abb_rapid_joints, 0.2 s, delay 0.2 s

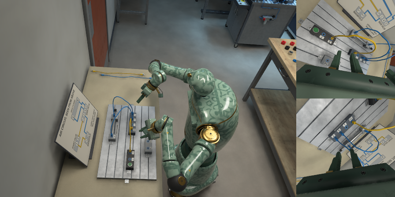R joints 98 28 -60 125 115 -131 158, 499 -66 215, 52 20 -83, 30 87 40, 28. L joints 102 57 -64 139 111 -110 -44, 473 183 202, 55 -19 -81, 25 -89 37, 28. Torso joints 201. Base. Camera 512 920 1324, -5 -67 -74, -100 -2 8
T_ROB_R: MoveAbsJ [98.3,28.2,-59.9,125.0,115.0,-130.9,158.4], vmax, fine, tool0;
T_ROB_R: g_MoveTo 28.4;
T_ROB_L: MoveAbsJ [101.7,57.4,-63.5,139.1,111.0,-109.5,-44.1], vmax, fine, tool0;
T_ROB_L: g_MoveTo 28.0;
Set_torso [201.4];
Set_base [0.0,0.0,0.0];

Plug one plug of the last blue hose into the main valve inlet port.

T_ROB_R: MoveAbsJ [99.0,29.2,-59.4,124.9,116.6,-130.9,159.3], vmax, fine, tool0;
T_ROB_L: MoveAbsJ [101.0,57.3,-62.8,139.7,109.6,-108.5,-44.8], vmax, fine, tool0;
Set_torso [200.5];
Set_base [0.0,0.1,0.0];
